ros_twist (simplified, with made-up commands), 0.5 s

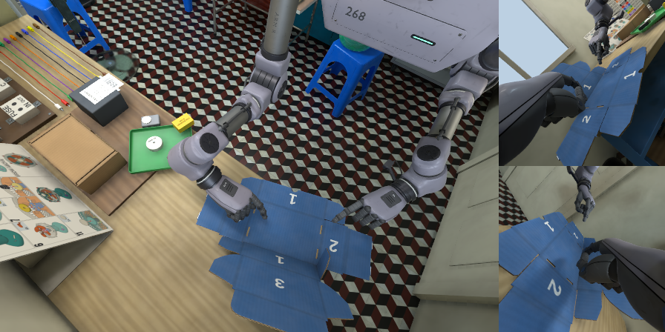R 408 -91 858, 27 32 -91, -25 93 26, 0, tips 32 78 95, 26 110 121, 5 40 64, -11 38 58, -27 36 55. L 256 173 856, 48 -17 -86, -70 50 -50, 0, tips 33 -78 94, 26 -110 121, 5 -40 64, -11 -37 59, -27 -36 55. Base. Camera 565 -15 1506, -41 -19 -89, -52 85 6

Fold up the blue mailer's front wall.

right_twist: {linear: {x: 0.000, y: 0.000, z: 0.000}, angular: {x: 0.00, y: 0.00, z: 0.00}}
right_gripper: {position: 0.000}
right_thumb: {thumb_x: 0.000, thumb_y: 0.000, thumb_z: 0.000}
right_index: {index_x: 0.000, index_y: 0.000, index_z: 0.000}
right_middle: {middle_x: 0.000, middle_y: 0.000, middle_z: 0.000}
right_ring: {ring_x: 0.000, ring_y: 0.000, ring_z: 0.000}
right_little: {little_x: 0.000, little_y: 0.000, little_z: 0.000}
left_twist: {linear: {x: 0.000, y: 0.000, z: 0.000}, angular: {x: 0.00, y: 0.00, z: 0.00}}
left_gripper: {position: 0.000}
left_thumb: {thumb_x: 0.000, thumb_y: 0.000, thumb_z: 0.000}
left_index: {index_x: 0.000, index_y: 0.000, index_z: 0.000}
left_middle: {middle_x: 0.000, middle_y: 0.000, middle_z: 0.000}
left_ring: {ring_x: 0.000, ring_y: 0.000, ring_z: 0.000}
left_little: {little_x: 0.000, little_y: 0.000, little_z: 0.000}
cmd_vel: {linear: {x: -0.088, y: -0.176}, angular: {z: 0.434}}
